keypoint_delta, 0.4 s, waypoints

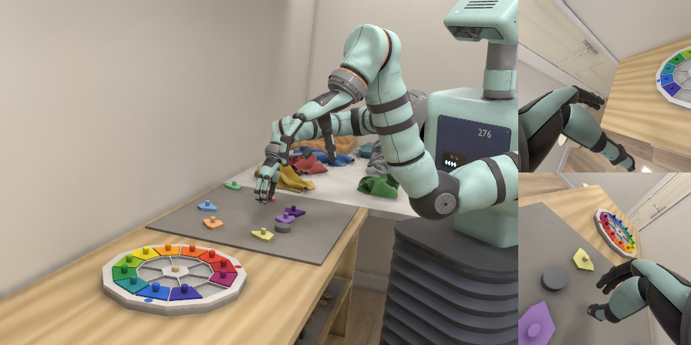R 52 419 1394, -1 100 0, -53 0 -85, 26, tips 12 20 105, 20 58 106, 5 59 105. L 95 177 839, 0 100 0, 87 0 50, 81, tips 13 10 103, 18 -89 104, 3 -89 105. Base. Camera 504, 2 24 97, 100 -8 0

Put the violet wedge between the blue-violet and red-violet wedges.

R569510589482499513522501491t500500500m500500500 L499500499501501501501500501 B500500500
